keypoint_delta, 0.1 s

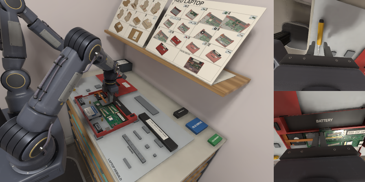R -107 567 731, 0 100 0, 59 0 -81, 5. L -383 565 870, 0 100 0, 72 0 69, 29. Base. Camera 620, 5 55 83, 100 -10 0

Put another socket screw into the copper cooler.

R501504500503499496497499504 L500500500 B500500500
